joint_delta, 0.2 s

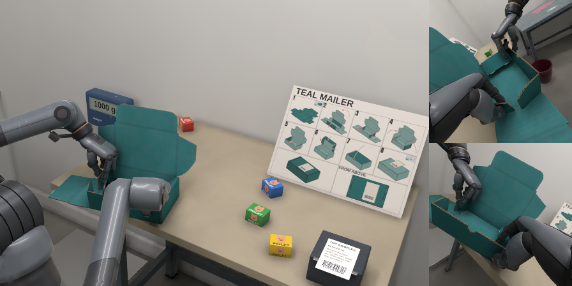R joints 0 20 -15 124 23 -64 12, 538 -145 47, 19 26 -95, 92 28 26, 8, tips 17 28 124, 25 62 125, 6 43 74, -13 41 65. L joints 39 34 -34 94 74 -72 -28, 585 58 41, -6 -7 -100, -31 95 -5, 0, tips 11 -39 122, 24 -47 124, 6 -45 63, -14 -43 56. Torso joints 623. Base. Camera -275 -765 801, 78 41 -48, 49 -87 5

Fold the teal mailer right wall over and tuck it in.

R497498500485515511494492t503519493i498476490m500500497r500499499 L501489489486493507507500t512464481i497533477m500500500r500500500 T499 B500500500
